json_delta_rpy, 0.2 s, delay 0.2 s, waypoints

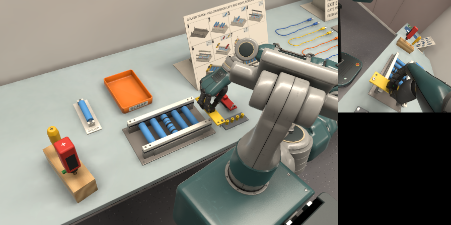R 368 -266 127, 1 1 -100, 14 99 1, 13, tips 15 33 123, 23 61 126, 7 61 125, -10 43 56, -22 42 51. Base. Camera -61 294 865, 50 -43 -75, -61 -79 6

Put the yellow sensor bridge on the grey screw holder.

{"arm": {"position": {"x": -29.7, "y": -83.3, "z": -13.6}, "rotation": {"roll": -0.8, "pitch": 0.7, "yaw": 0.0}, "grip": 0.00, "thumb": {"thumb_x": 2.2, "thumb_y": 19.8, "thumb_z": -7.5}, "index": {"index_x": -1.6, "index_y": -11.6, "index_z": -4.0}, "middle": {"middle_x": -0.7, "middle_y": -9.9, "middle_z": -4.1}, "ring": {"ring_x": -0.3, "ring_y": -0.6, "ring_z": 0.3}, "little": {"little_x": 0.4, "little_y": 0.0, "little_z": -0.1}}, "base": {"forward": 0.1, "left": 0.2, "turn_left": 0.0}}
